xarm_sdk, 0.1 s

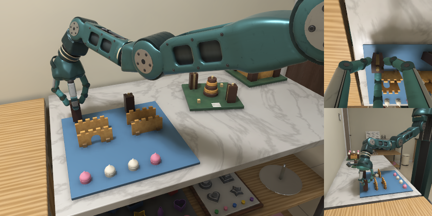R 699 180 83, 0 0 -100, -71 -70 0, 31, tips 0 -26 153, 20 12 153, -19 11 152. Base. Camera -66 398 514, 69 -51 -52, -60 -80 0
arm.set_servo_cartesian([698.8, 180.0, 82.9, 180.0, -0.2, -45.3])
arm.set_gripper_position(176)
arm.move_thumb(0.0, -25.5, 152.5)
arm.move_index(20.1, 11.6, 152.6)
arm.move_middle(-19.2, 11.1, 151.8)
base.move(0.0, 0.0, 0.0)

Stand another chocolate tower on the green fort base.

arm.set_servo_cartesian([699.2, 158.1, 118.8, 180.3, 0.1, -46.3])
arm.set_gripper_position(90)
arm.move_thumb(0.0, -19.5, 150.6)
arm.move_index(12.1, 5.6, 149.5)
arm.move_middle(-14.7, 8.0, 149.7)
